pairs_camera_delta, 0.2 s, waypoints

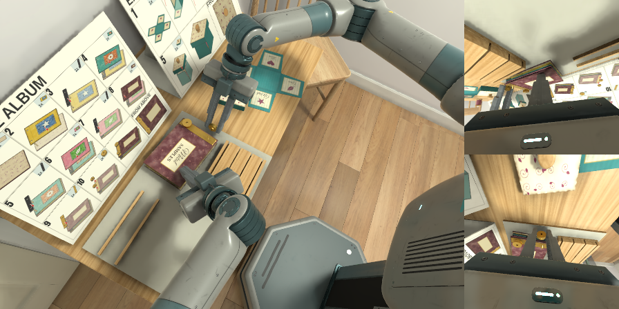R -49 -82 808, -30 69 66, 87 48 -10, 24. L -113 45 721, -49 -27 83, -82 47 -34, 0. Base. Camera 732, 13 -42 -90

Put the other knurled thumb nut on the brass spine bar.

R: position x=+18 y=-4 z=-13 rotation rx=-1.5 ry=-4.7 rz=-1.2 grip=-5 | L: position x=+0 y=+1 z=+1 rotation rx=-0.1 ry=+0.1 rz=+0.0 grip=+1 | base forward=+0 left=+0 turn_left=+0.0
